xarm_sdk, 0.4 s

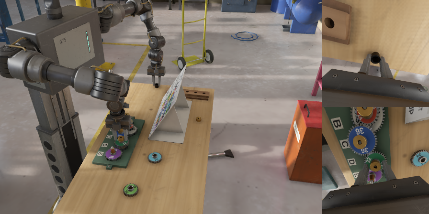R 327 -15 79, 0 0 -100, 93 36 0, 39. L 180 594 24, 0 0 -100, -96 -29 0, 26. Base. Camera 1032 -856 988, -41 72 -56, 88 48 -2
right.set_servo_cartesian([326.6, -15.1, 79.0, 179.8, 0.0, 111.2])
right.set_gripper_position(304)
left.set_servo_cartesian([179.8, 593.7, 24.3, 179.8, 0.0, -72.9])
left.set_gripper_position(198)
base.move(0.0, 0.0, 0.0)

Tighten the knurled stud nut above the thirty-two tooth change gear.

right.set_servo_cartesian([326.9, -14.7, 79.0, 179.8, 0.1, 163.1])
left.set_servo_cartesian([179.9, 593.8, 24.1, 179.8, 0.0, -72.9])
left.set_gripper_position(0)
